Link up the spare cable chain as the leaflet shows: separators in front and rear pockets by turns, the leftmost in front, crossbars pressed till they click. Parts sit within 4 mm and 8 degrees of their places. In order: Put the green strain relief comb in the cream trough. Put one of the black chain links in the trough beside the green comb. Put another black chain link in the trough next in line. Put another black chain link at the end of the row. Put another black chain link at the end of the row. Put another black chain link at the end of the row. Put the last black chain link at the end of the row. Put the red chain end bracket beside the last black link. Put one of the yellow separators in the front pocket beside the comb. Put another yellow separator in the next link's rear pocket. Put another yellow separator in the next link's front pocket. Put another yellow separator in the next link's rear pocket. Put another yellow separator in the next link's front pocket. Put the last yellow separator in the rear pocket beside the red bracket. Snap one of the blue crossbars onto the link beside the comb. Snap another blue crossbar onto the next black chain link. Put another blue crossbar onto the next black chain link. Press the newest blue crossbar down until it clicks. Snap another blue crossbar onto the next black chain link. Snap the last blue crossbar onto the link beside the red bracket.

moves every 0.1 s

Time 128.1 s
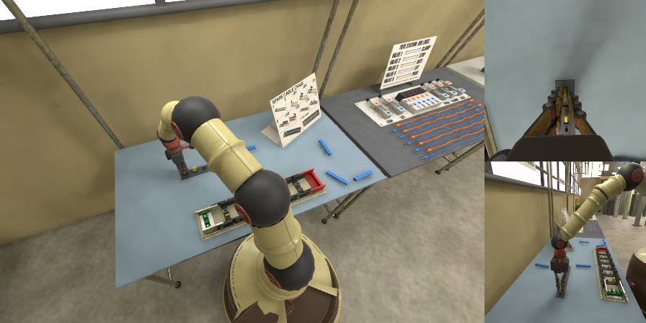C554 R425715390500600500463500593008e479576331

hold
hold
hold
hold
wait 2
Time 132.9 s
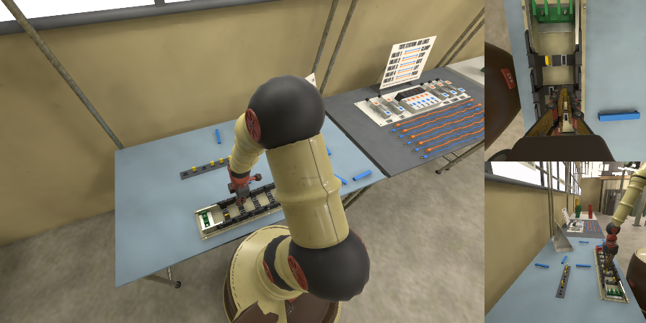C554 R500711345499600501463499593005e519548303

R501505499
R501505499
R501505500
R501505500
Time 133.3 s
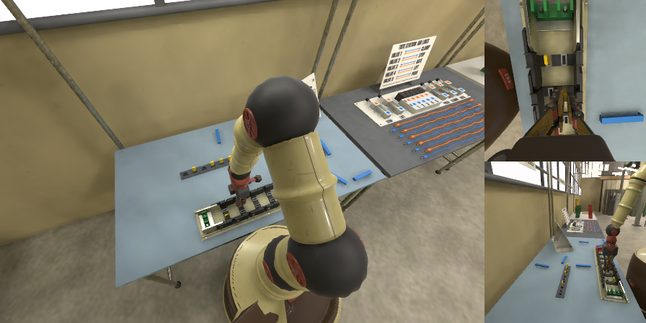C554 R500714345499600501463499593005e518549305

R500504499
R500502499
R501499499
hold
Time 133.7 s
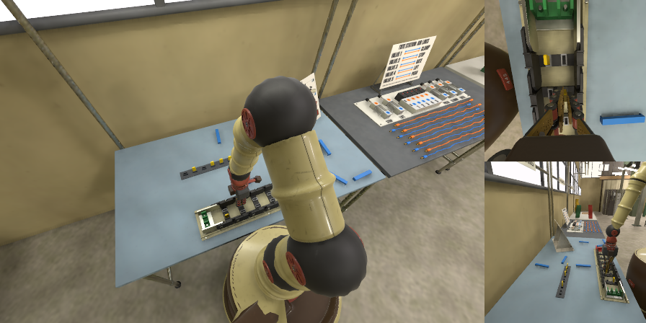C554 R500714345499600501463499593005e518550306

hold
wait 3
R500499500500500500510
R500499500500500500509
hold
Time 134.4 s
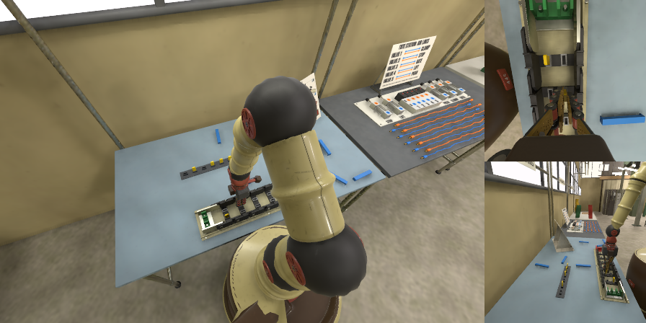C554 R500714345500600501463499593005e518550306

hold
hold
hold
R501498499
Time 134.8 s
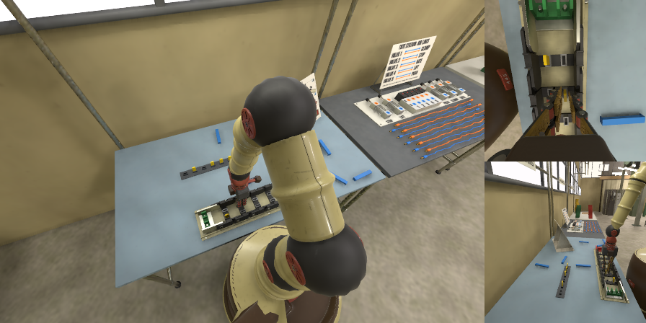C554 R500714345500600501463499593015e518550306

R501489499
R501478500
R496463504
R490455508500500500505
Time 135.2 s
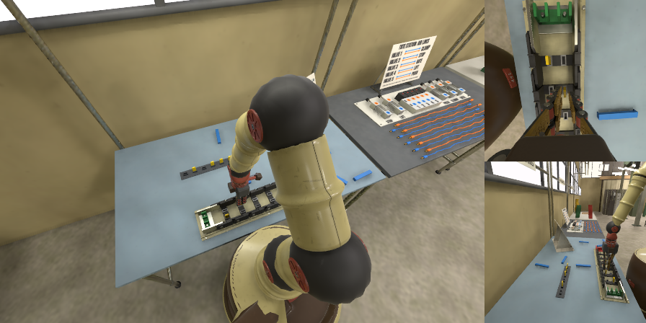C554 R500707345499600501463499593015e520546299

R475459521
R460473533
R449489542
R445498544499500500500
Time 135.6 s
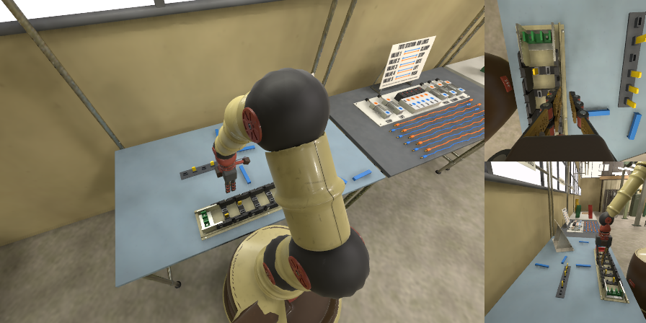C553 R485695357500600501463499593020e516544301

R446501542
R447500542500500501500
R448501542
R447502542
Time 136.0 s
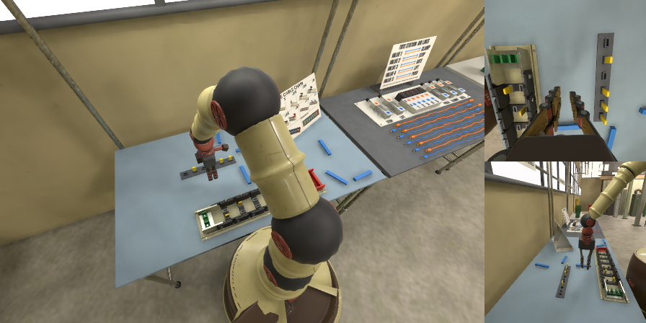C554 R463696374501600500463500593020e504551313

R448504542
R449506541
R457510536
R465515528
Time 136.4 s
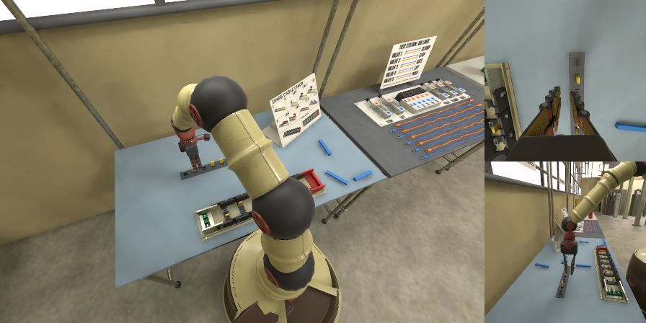C554 R443699389501600499463501593020e492562325

R478517519501500501500
R488517510
R496511504
hold
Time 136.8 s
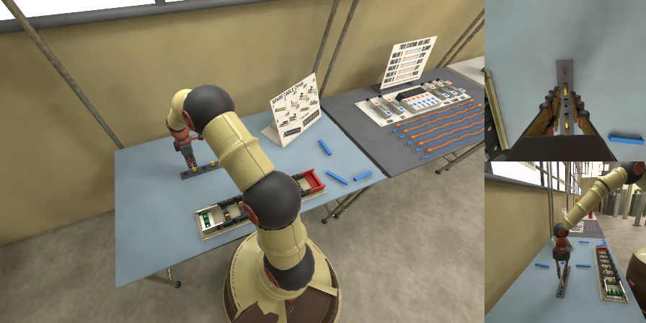C554 R437706394501600500463501593020e487569330

hold
hold
hold
hold
R501499500
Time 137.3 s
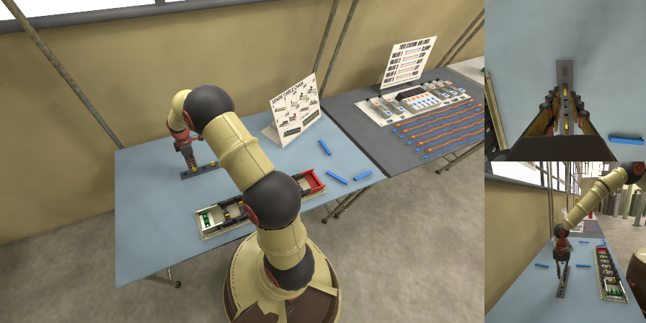C554 R436706394500600500463500593020e487569330

hold
hold
hold
hold
R502498499
hold
hold
R502498500
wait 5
